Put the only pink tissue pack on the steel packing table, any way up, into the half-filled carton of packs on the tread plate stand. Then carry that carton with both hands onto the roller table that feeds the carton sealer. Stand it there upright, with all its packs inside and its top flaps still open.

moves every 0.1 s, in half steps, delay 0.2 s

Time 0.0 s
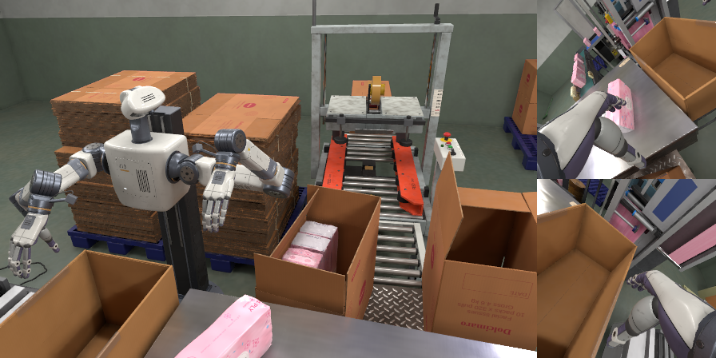C527 R333681491500600500468500405096t515488623i521606624m504606625r487607622l472604602e289673566 L458661511500600500532500595096t515512623i521394624m504394625r487393622l472396602e503670579

hold
R500494500 L500494500
R500482500e500482500 L500482500e500482500
R500464500e500464500 L500466500e500466500
R500450500e500454500 L500452500e500452500
R500450500e503454499 L500448500e500448500
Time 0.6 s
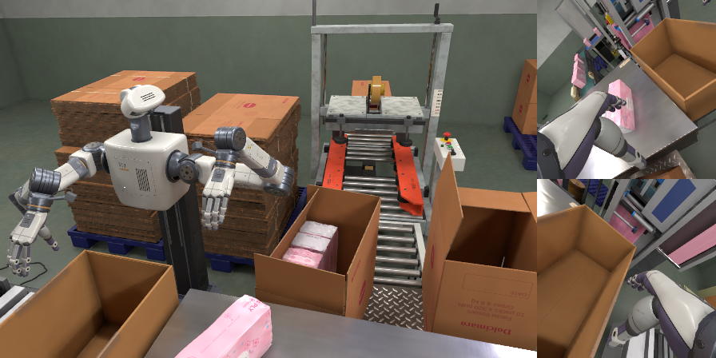C527 R333679491500600500468500405096t515488623i521606624m504606625r487607622l472604602e289672565 L458658511500600500532500595096t515512623i521394624m504394625r487393622l472396602e503668579

R500452500e501454498 L500450500e500450500
R500460500e500458500 L500460500e500458500
R500470500e500468500 L500470500e500470500
R500472500e500470500 L500470500e500472500
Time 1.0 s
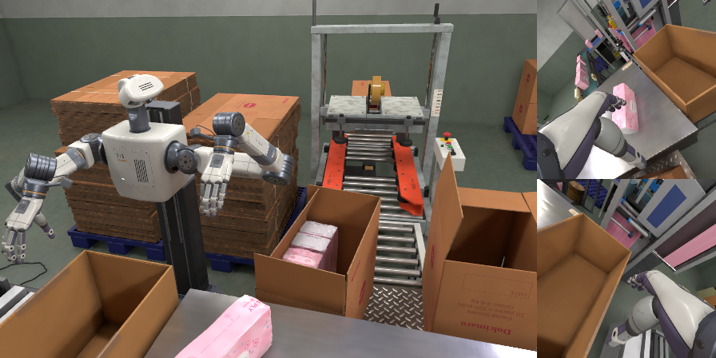C527 R333668491500600500468500405096t515488623i521606624m504606625r487607622l472604602e289661565 L458647511500600500532500595096t515512623i521394624m504394625r487393622l472396602e503657579

R500478500e497474501 L500478500e499482497
Re499488502 Le501494498
hold
hold
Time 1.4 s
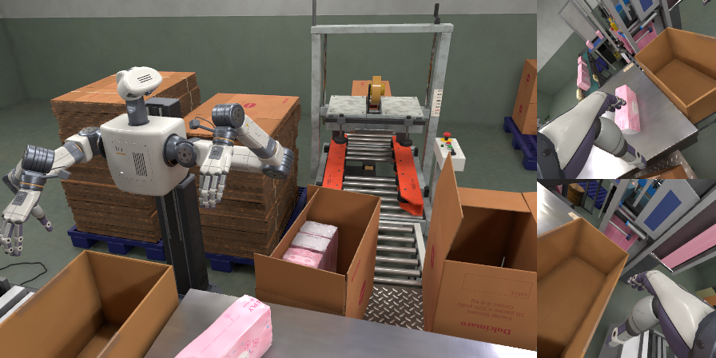C527 R333662491500600500468500405096t515488623i521606624m504606625r487607622l472604602e289655565 L458642511500600500532500595096t515512623i521394624m504394625r487393622l472396602e503651579

hold
hold
B500500501
B500500505
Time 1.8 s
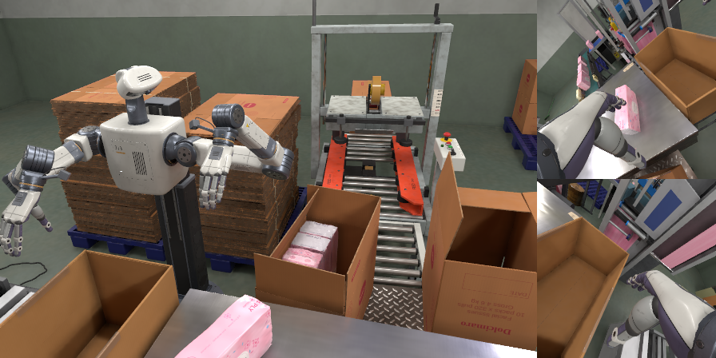C527 R333663491500600500468500405096t515488623i521606624m504606625r487607622l472604602e289655565 L458642511500600500532500595096t515512623i521394624m504394625r487393622l472396602e503652579

B500501511
B500502518
B500503525
B500503531
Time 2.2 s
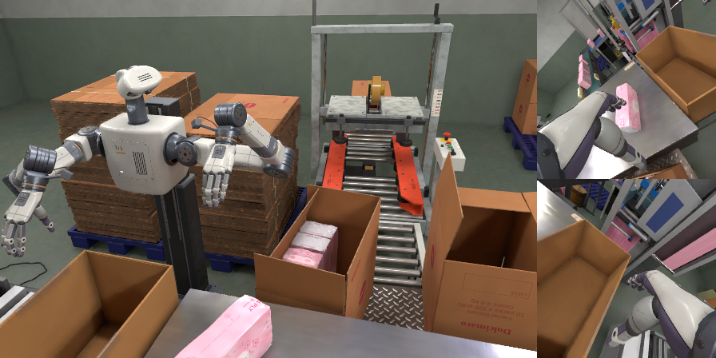C527 R336663490500600500470500405096t515488623i521606624m504606625r487607622l472604602e290655564 L460642512500600500530500595096t515512623i521394624m504394625r487393622l472396602e504651580

B500504537
B500504542
B500505547
B501506552
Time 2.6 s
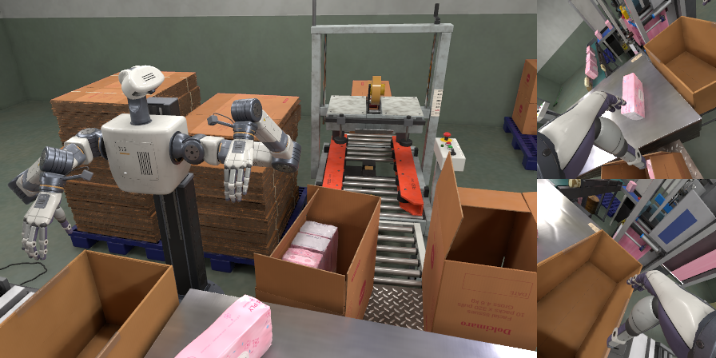C527 R353663486500600500480500402096t515488623i521606624m504606625r487607622l472604602e299655556 L475642521500600500520500598096t515512623i521394624m504394625r487393622l472396602e511652592

B501507558
B501507564
B502508567
B502509571
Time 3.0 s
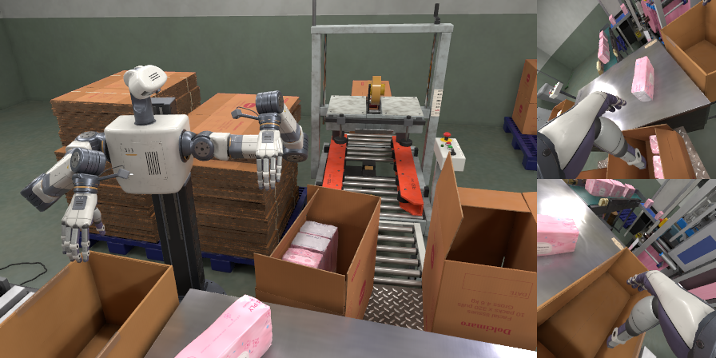C527 R382663483500600500496500400096t515488623i521606624m504606625r487607622l472604602e316655544 L496642538500600500504500600096t515512623i521394624m504394625r487393622l472396602e520652612

B503509574
B504509577
B504510580
B505510582
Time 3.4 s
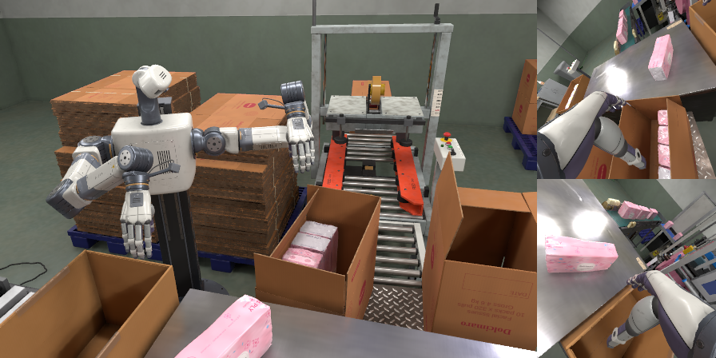C527 R420663486500600500518500402096t515488623i521606624m504606625r487607622l472604602e342655532 L520642564500600500483500598096t515512623i521394624m504394625r487393622l472396602e527652641

B506509583
B506509584
B507509586
B508509586
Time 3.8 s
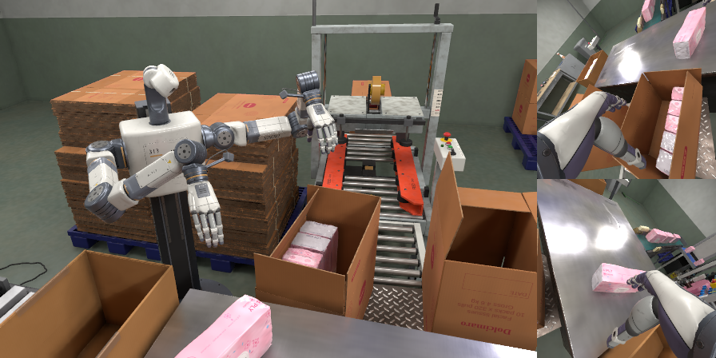C527 R462663499500600500541500409096t515488623i521606624m504606625r487607622l472604602e374655524 L539642599500600499459500591096t515512623i521394624m504394625r487393622l472396602e527652675

B509509585
B509508584
B509507583
B509505581
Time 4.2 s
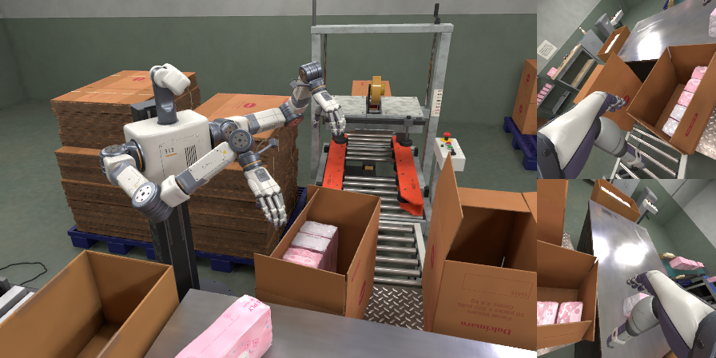C527 R501663521500600500563500423096t515488623i521606624m504606625r487607622l472604602e410655523 L550642637500600499437500578096t515512623i521394624m504394625r487393622l472396602e519652708

B509505579
B509505577
B509503574
B508502571
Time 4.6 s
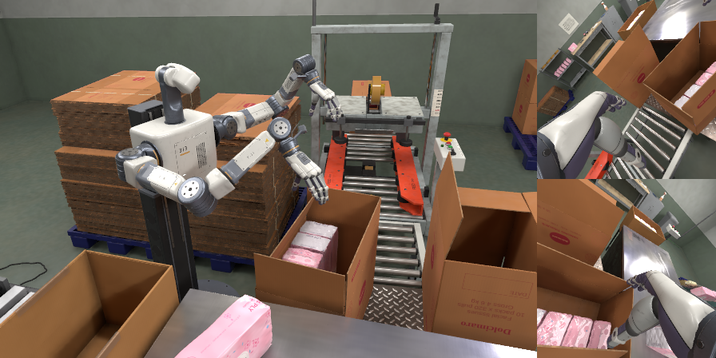C527 R531663549500600500580500440096t515488623i521606624m504606625r487607622l472604602e442655529 L550642674500600500420500560096t515512623i521394624m504394625r487393622l472396602e503652735

R498500499 B507503566
B507502561
B506501556
B505501552
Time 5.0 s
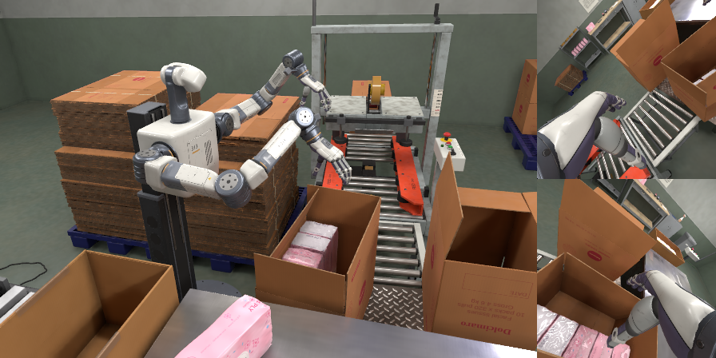C527 R550663577500600500591500458096t515488623i521606624m504606625r487607622l472604602e468655540 L543642704500600500409500542096t515512623i521394624m504394625r487393622l472396602e483652754

B505500546
B504500542
B503500536
B503500529
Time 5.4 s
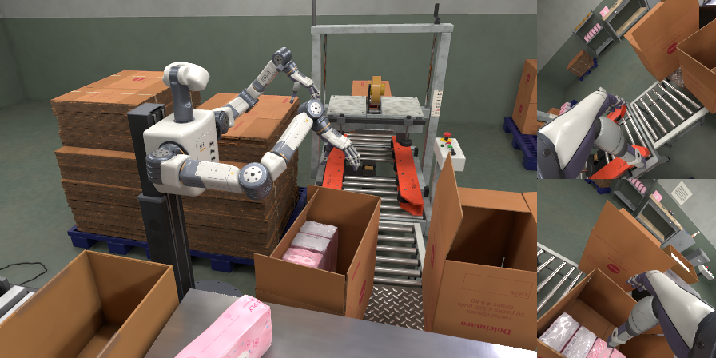C527 R559663600500600500596500472096t515488623i521606624m504606625r487607622l472604602e485655551 L534642724500600500404500528096t515512623i521394624m504394625r487393622l472396602e466652765

B503500523
B502500517
B501500510
hold
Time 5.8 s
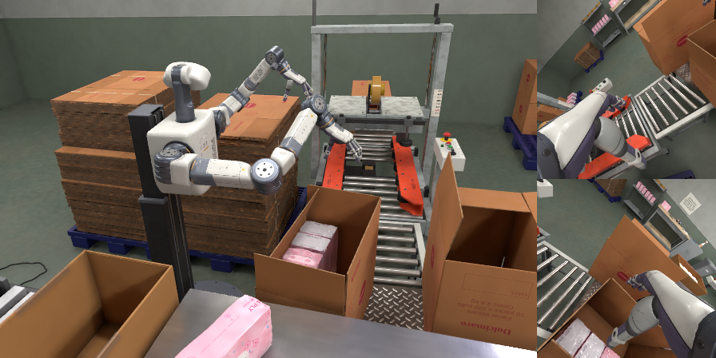C527 R563663613500600500598500480096t515488623i521606624m504606625r487607622l472604602e494655559 L527642734500600500402500520096t515512623i521394624m504394625r487393622l472396602e455652770

hold
hold
hold
hold
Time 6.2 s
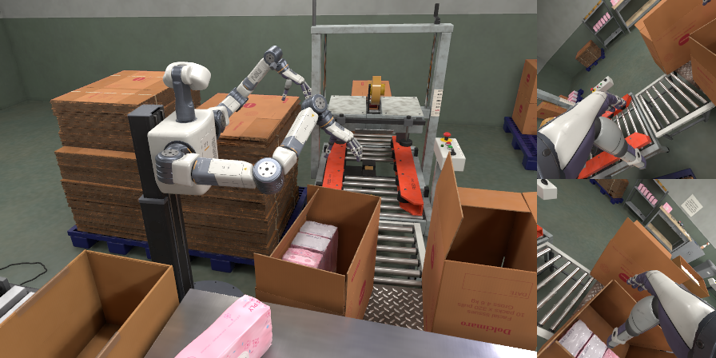C527 R563663614500600500598500481096t515488623i521606624m504606625r487607622l472604602e495655560 L526642735500600500402500519096t515512623i521394624m504394625r487393622l472396602e453651771

hold
Rt500499500i500502500
Rt500493497i500508496m500504498r500502499
Rt500485492i500518490m500513493r500509495l500505497
Rt501480487i500521485m500516489r500517489l499509494
Rt499483487i500518486m500516488r500518487l498516486
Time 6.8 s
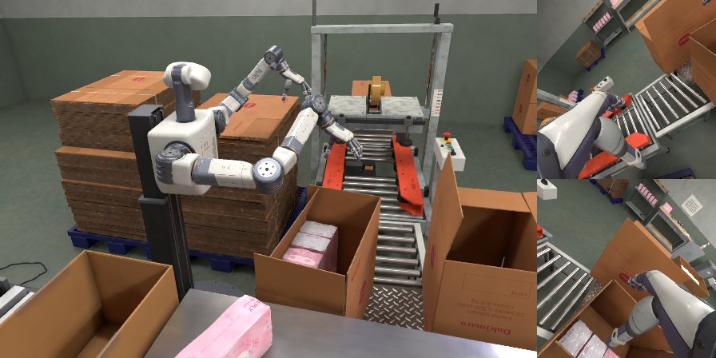C527 R563663614500600500598500481096t515487623i521607624m504607625r487607621l472604602e495655560 L526642735500600500402500519096t515512623i521394624m504394625r487393622l472396602e453651771

Rt499489490i500511489m500511490l498516484
Rt500494494i500505494m500509493r500509493
Ri500502498m500505496r500505496
hold
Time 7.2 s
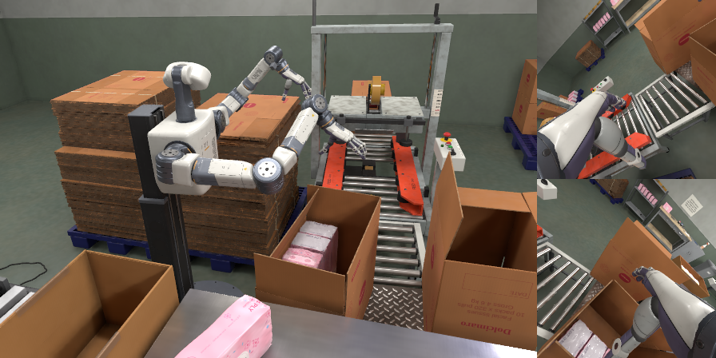C527 R563663614500600500598500481096t515466609i521628609m504625612r487626609l471617592e495655560 L526642735500600500402500519096t515512623i521394624m504394625r487393622l472396602e453651771

Rl499504496e499486493
Re497468480
Re494448474
Re490442472
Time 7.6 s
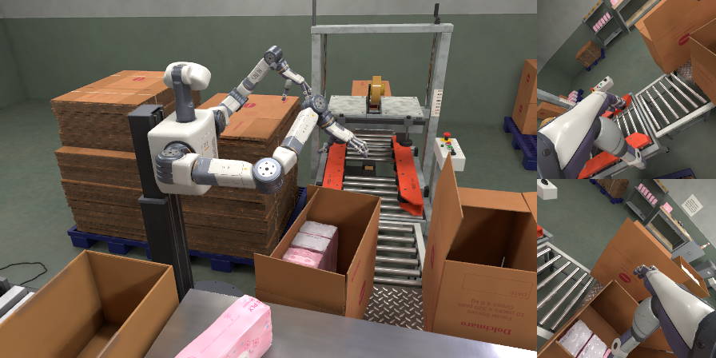C527 R563663614500600500598500482096t515464606i521630607m504630608r487631605l470623587e495654560 L526642735500600500402500519096t515512623i521394624m504394625r487393622l472396602e453651771

Re489440478
Re487442482
R500498500e487442486
Re485442490
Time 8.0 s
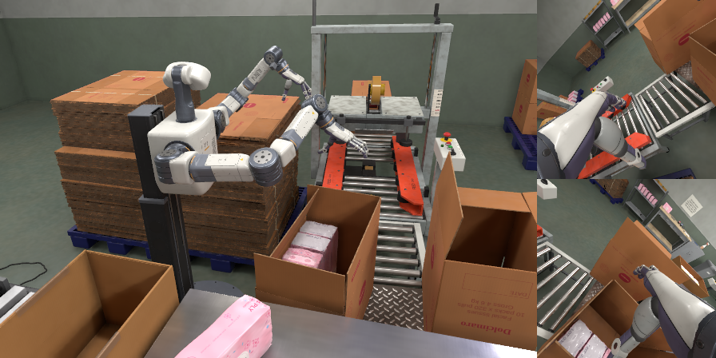C527 R563663614500600500598500481096t515464606i521630607m504630608r487631605l469625583e493642554 L526642735500600500402500519096t515512623i521394624m504394625r487393622l472396602e453652771

hold
hold
hold
R501500498
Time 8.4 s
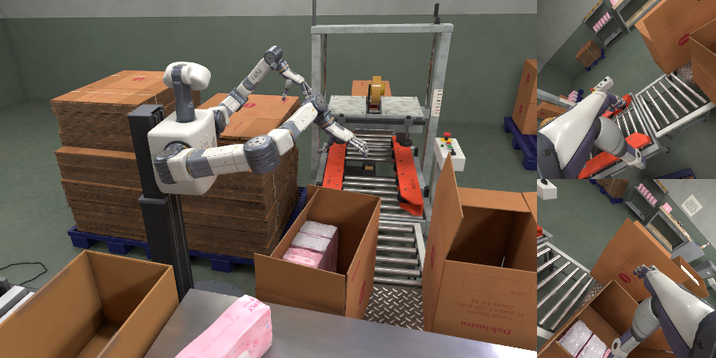C527 R563663614500600500598500481096t515464606i521630607m504630608r487631605l469625583e491631552 L526642735500600500402500519096t515512623i521394624m504394625r487393622l472396602e453651771

R496502491
R490504481497502501500
R481508464495504504500
R472510451493504505500e484496462
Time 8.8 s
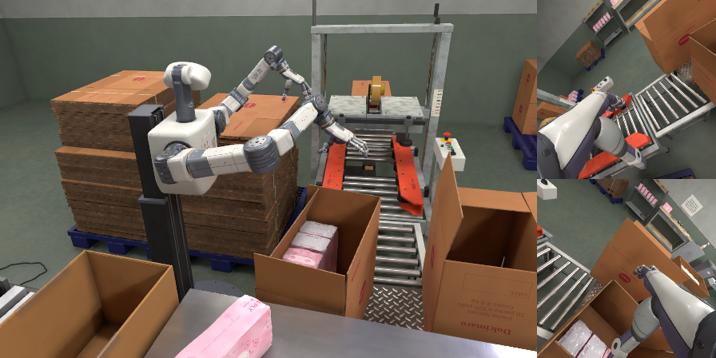C527 R563663614500600500598500481096t515464606i521630607m504630608r487631605l469625583e491632551 L526642735500600500402500519096t515512623i521394624m504394625r487393622l472396602e453651771

R465514435492506507500e478498449
R457516420489508508500e471498441
R454518413489508508500e466502436
R451518410487508507500e464502437
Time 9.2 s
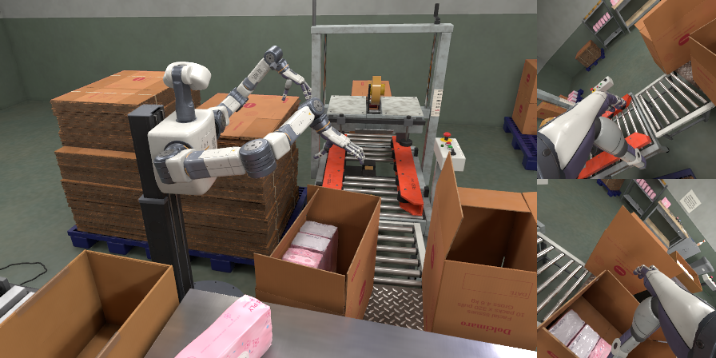C527 R557665603497600495597502478096t515464606i521630607m504630608r487631605l469625583e487632543 L526642735500600500402500519096t515512623i521394624m504394625r487393622l472396602e453651771

R451518410488508509500e462504440
R451518410488508509500e457504440
R451520410488510509500
R451520410486510508500
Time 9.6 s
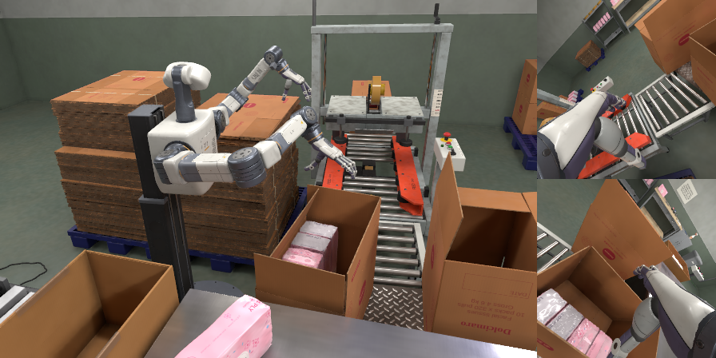C527 R547669584491599487596505472096t515464606i521630607m504630608r487631605l469625583e480632529 L526642735500600500402500519096t515512623i521394624m504394625r487393622l472396602e453651771

R453520411486508508500
R453520411488508509500
R452520408488508509500e444506452
R451520410488508509500e444506456
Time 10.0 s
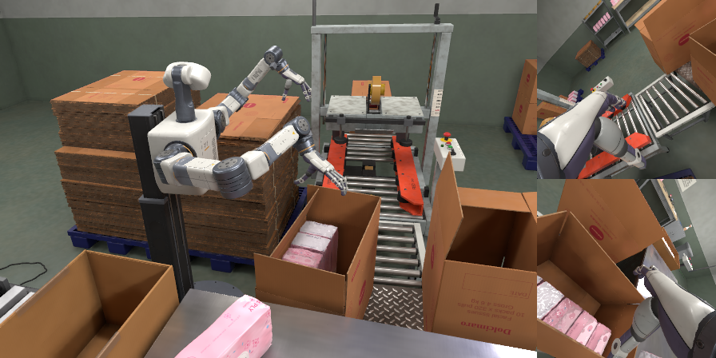C527 R536673564484596479593507465096t515464606i521630607m504630608r487631605l469625583e470634517 L526642735500600500402500519096t515512623i521394624m504394625r487393622l472396602e453651771

R451518410488508509500e442510457
R451520410486510508500e443510462
R452520408486510508500
R451520410488508509500
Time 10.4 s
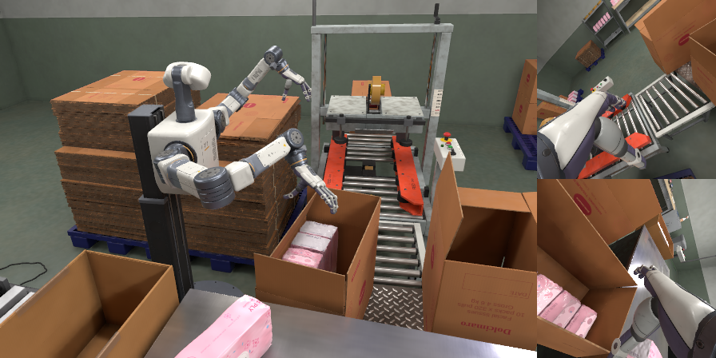C527 R526677544476593472590510458096t515464606i521630607m504630608r487631605l469625583e458636507 L526642735500600500402500519096t515512623i521394624m504394625r487393622l472396602e453651771

R452520408488508509500
R450520407487508507500
R451520410487508507500
R451522410488508509500e438512480
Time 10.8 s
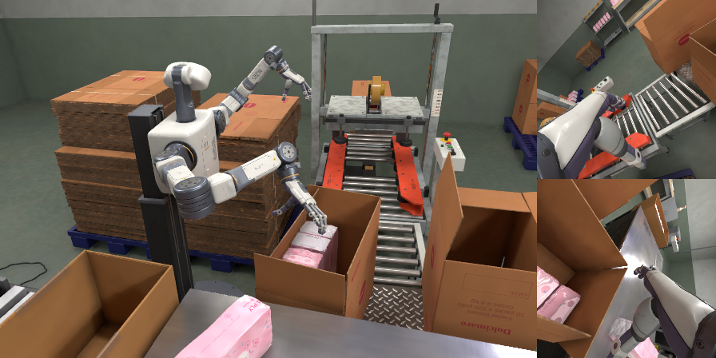C527 R515682523469588465587512451096t515464606i521630607m504630608r487631605l469625583e444640499 L526642735500600500402500519096t515512623i521394624m504394625r487393622l472396602e453651771

R451520410488510509500
R451520410487510507500
R452522408486508508500
R454520409486508508500
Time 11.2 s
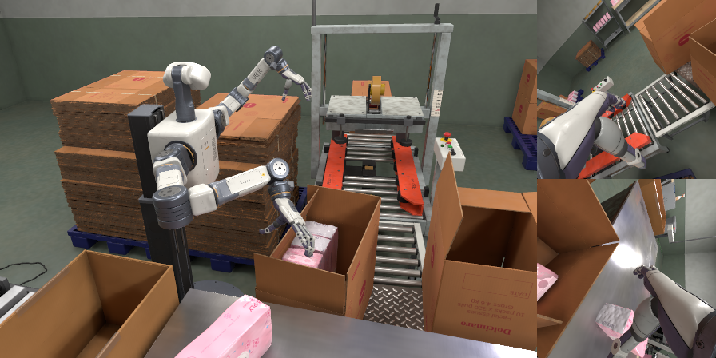C527 R504686504461583460582512445096t515464606i521630607m504630608r487631605l469625583e431643495 L526642735500600500402500519096t515512623i521394624m504394625r487393622l472396602e453651771

R453518411487508507500
R454518418489508508500
R461516429490506506500
R470514443493506505500
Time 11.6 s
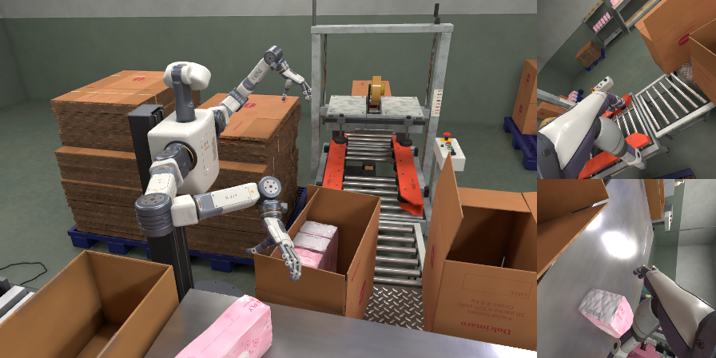C527 R494690484454577455578511438096t515464606i521630607m504630608r487631605l469625583e419647493 L526642735500600500402500519096t515512623i521394624m504394625r487393622l472396602e453651771

R480510462494504503500
R487506474
R493502487497500501500
hold
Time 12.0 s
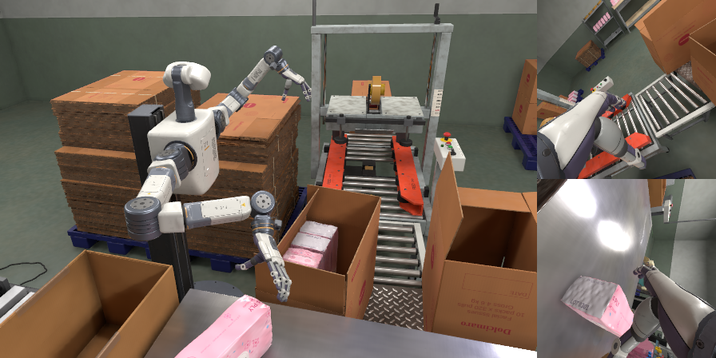C527 R487693471449572453575510434096t515464606i521630607m504630608r487631605l469625583e412649492 L526642735500600500402500519096t515512623i521394624m504394625r487393622l472396602e453651771

hold
hold
R494500506499496502500
R485500510499492502500
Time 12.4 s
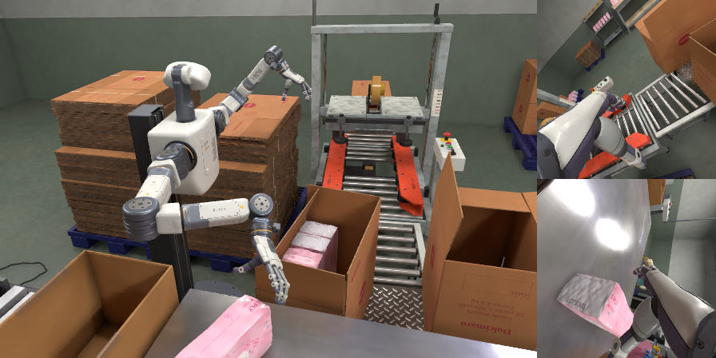C527 R486693469449571452575510434096t515464606i521630607m504630608r487631605l469625583e411650492 L526642735500600500402500519096t515512623i521394624m504394625r487393622l472396602e453651771

R471502516496488503500
R458502523492482502500
R446502532491474504500
R440500535490472506500
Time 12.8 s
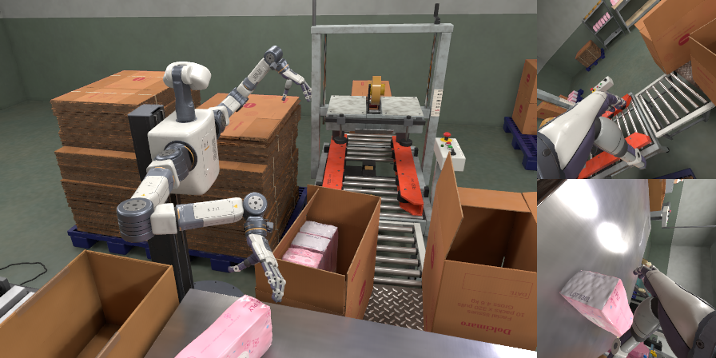C527 R482693471451569447579509440096t515464606i521630607m504630608r487631605l469625583e407650492 L526642735500600500402500519096t515512623i521394624m504394625r487393622l472396602e453651771

R443500533490474506500e421520519
R453502527491478504500e432520520
R469502519494484503500e448516515
R480500512496490503500
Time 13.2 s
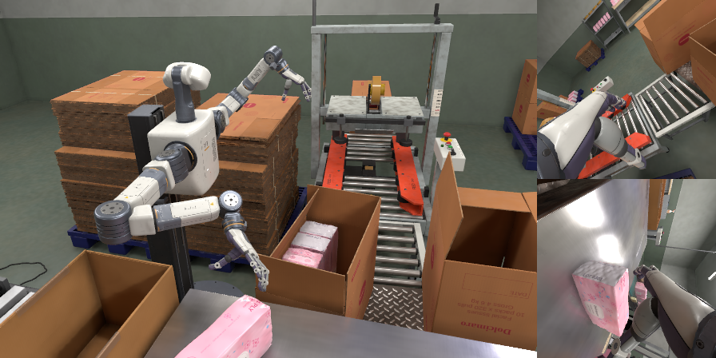C527 R470693478461563433589508456096t515464606i521630607m504630608r487631605l469625583e391653495 L526642735500600500402500519096t515512623i521394624m504394625r487393622l472396602e453651771

hold
R497500501
hold
hold
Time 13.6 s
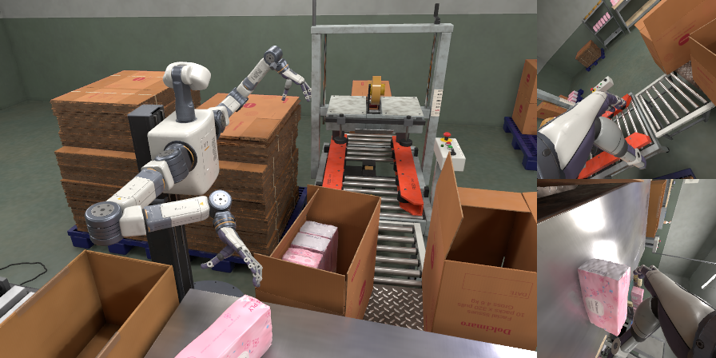C527 R467693480465561429592508462096t515464606i521630607m504630608r487631605l469625583e383656497 L526642735500600500402500519096t515512623i521394624m504394625r487393622l472396602e453651771

R507500495500504500500
R515500490500508500500
R528502481500514500500
R541502475500518500500
R554500468500524500500
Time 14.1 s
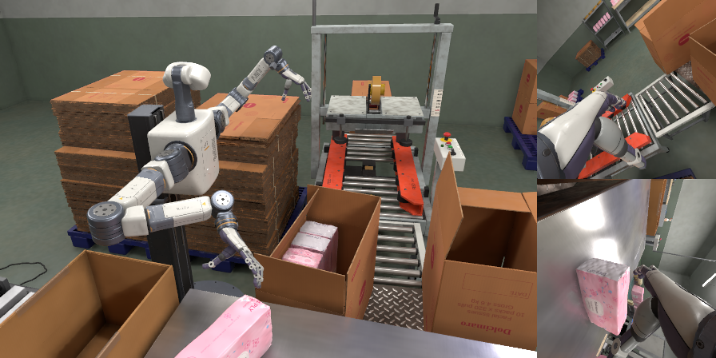C527 R468693479463561430591508459096t515464606i521630607m504630608r487631605l469625583e386655496 L526642735500600500402500519096t515512623i521394624m504394625r487393622l472396602e453651771

R559500464500528500500
R555500466500526500500
R545500472500522500500
R531498481500516500500
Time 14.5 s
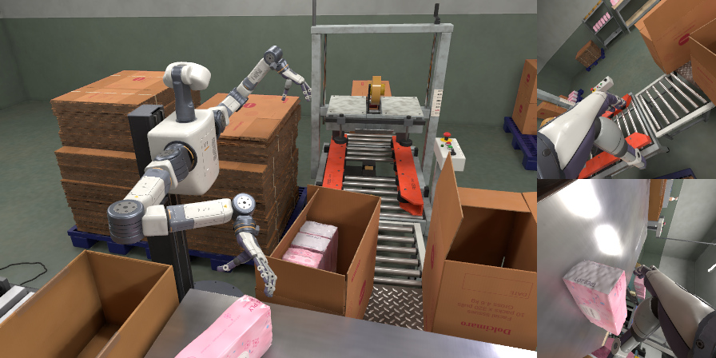C527 R478693473451561438582509444096t515464606i521630607m504630608r487631605l469625583e403651493 L526642735500600500402500519096t515512623i521394624m504394625r487393622l472396602e453651771

R519498485500510500500
R510500494
hold
R500500500
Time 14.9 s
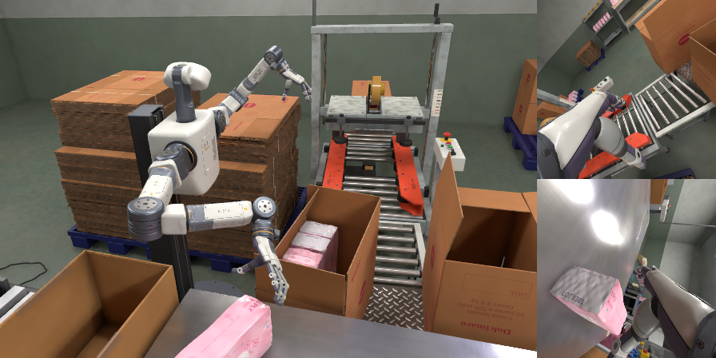C527 R485693468443561445574509434096t515464606i521630607m504630608r487631605l469625583e414650492 L526642735500600500402500519096t515512623i521394624m504394625r487393622l472396602e453651771

hold
hold
hold
R498508499t500508507i500487510m500488510r500488510l502491510
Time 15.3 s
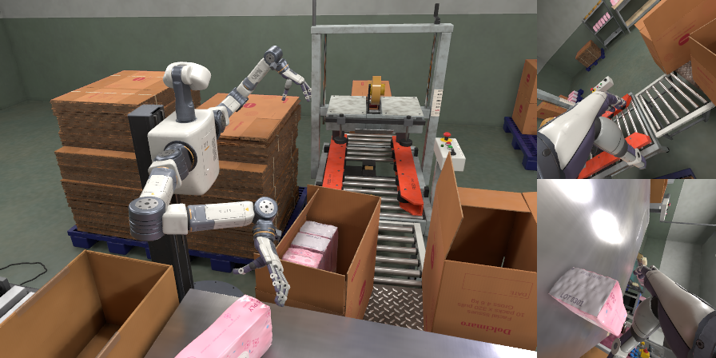C527 R485693468443561445574509434096t515464606i521630607m504630608r487631605l469625583e415650492 L526642735500600500402500519096t515512623i521394624m504394625r487393622l472396602e453651771

R496520495t500512510
R493536492t500512509i500487510m500488510r500487510l502492509
R491550488t500509506i500488508m500487508r500487508l501490508
R488564484i500488507m500487507r500487507l501489508
R487572482t500503502i500487506m500487505r500487505l500489508
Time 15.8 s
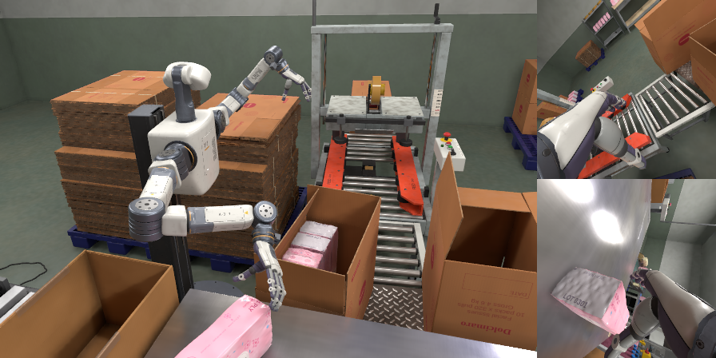C527 R485697467443561445574509434096t515474615i521618617m504619618r487619615l471617593e414650492 L526642735500600500402500519096t515512623i521394624m504394625r487393622l472396602e453651771

R489568483t500503502i500488504m500488503r500488502l500490507
R492558486t500505502i500490502m500490501r500488501l500491505
R491542491t500509505i500488501m500487501r500488500l501493504
R494528494t501514505i500488500m500488500r500488500l500496502
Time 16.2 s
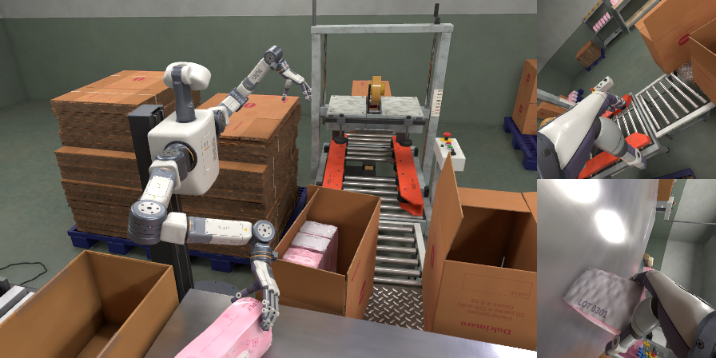C527 R482711464443561445574509434096t515479619i521603625m504604625r487603622l472604602e414653492 L526642735500600500402500519096t515512623i521394624m504394625r487393622l472396602e453651771

R496514495i500488500m500488500r500488500e504496497
R497508496500502500500t501500500i500489500m500488500r500490500l500492503
Rt501520505i500488500m501492499r500492500l501486503
Rt502541503i500480498m501488498r500493500l501487503
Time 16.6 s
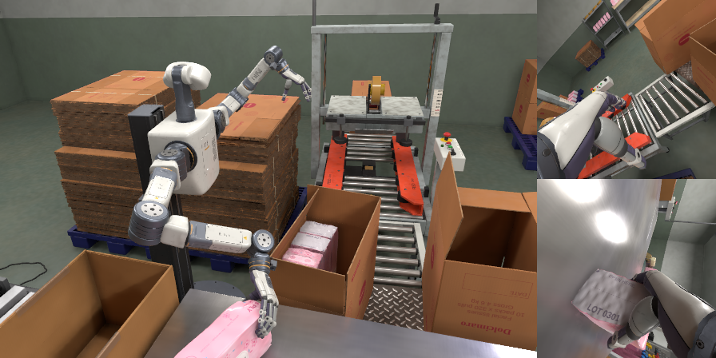C527 R481717462443561444574509434087t514488623i521590625m504591625r487590622l472597606e415653492 L526642735500600500402500519096t515512623i521394624m504394625r487393622l472396602e453651771

Rt503559499i500474496m501485497l500492501
Rt504550495r500495500l500496500
Rt504541491i500479496m501486498r500493500l500494500
R496504498t504536489i500480495m501486497r500491500l500496501
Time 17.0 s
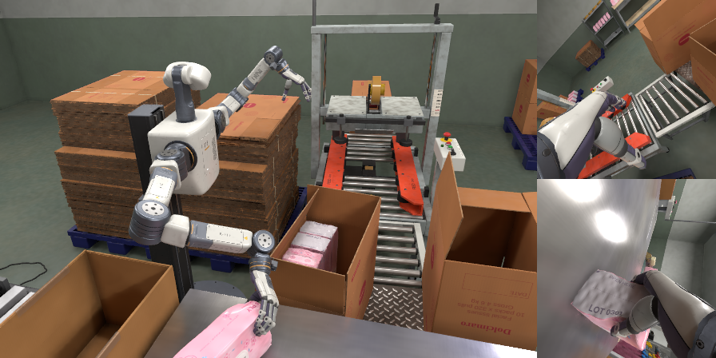C527 R482717462443561445574508433057t514508627i520578625m504583625r487584622l473585609e415653492 L526642735500600500402500519096t515512623i521394624m504394625r487393622l472396602e453651771

Rt504535488i500479494m500485497r500490500l499496501
Rt503532488i500475494m500479496r500482500
Rt502522493i500481497m500483498r501495499l499499500
Rt501514497i500487499m501486499r501495499
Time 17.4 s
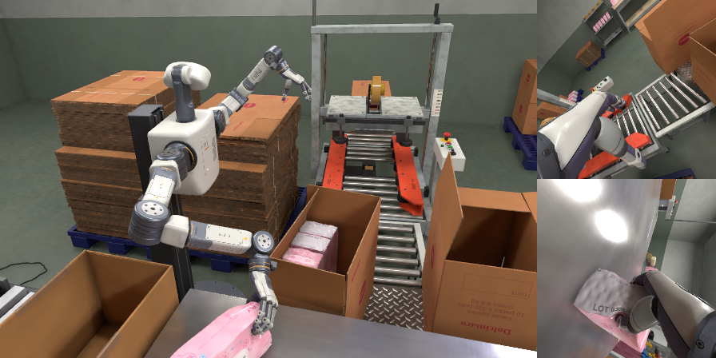C527 R481718462443561445574509433036t515522625i520570624m504577624r487579622l473582609e415653492 L526642735500600500402500519096t515512623i521394624m504394625r487393622l472396602e453651771

Rt500508499i500492500m501490499r501495498
Rt500507499i500493499r500498499
Rt501507499i500493499m501491498
R496496498t500508500i500494499m501492499
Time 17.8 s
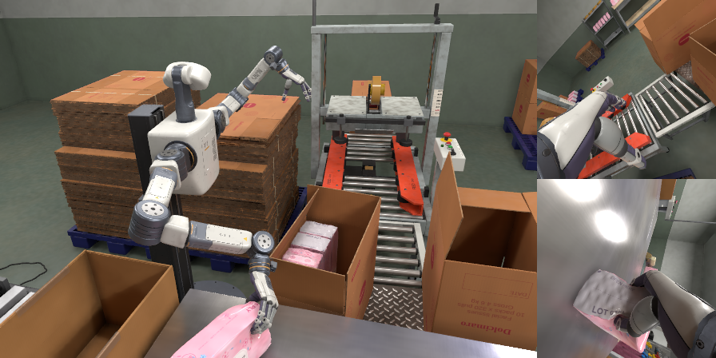C527 R481718462443561445574508433039t515515624i520566625m504571626r488575622l472582609e415653492 L526642735500600500402500519096t515512623i521394624m504394625r487393622l472396602e453651771

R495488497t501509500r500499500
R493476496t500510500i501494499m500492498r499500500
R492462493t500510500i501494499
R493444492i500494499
